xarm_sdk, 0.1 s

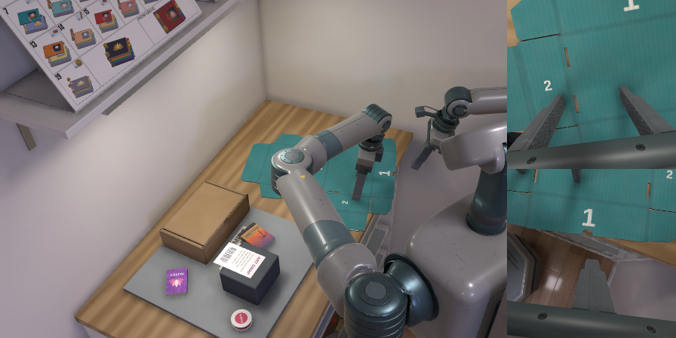R 530 -362 38, 25 23 -94, 68 -74 0, 0. L 585 -176 16, 11 10 -99, 68 -74 0, 91. Base. Camera -317 650 1161, 67 -35 -66, -53 -84 -9
right.set_servo_cartesian([530.4, -362.3, 37.7, -179.9, -20.0, 42.5])
right.set_gripper_position(0)
left.set_servo_cartesian([585.3, -176.2, 16.3, 179.8, -8.5, 42.6])
left.set_gripper_position(607)
base.move(0.0, 0.0, 0.0)

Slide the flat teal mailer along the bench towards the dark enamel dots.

right.set_servo_cartesian([530.7, -362.4, 37.6, -179.9, -20.0, 42.5])
left.set_servo_cartesian([580.8, -176.6, 7.4, 179.9, -8.0, 42.7])
left.set_gripper_position(611)
base.move(0.0, -0.1, 0.0)
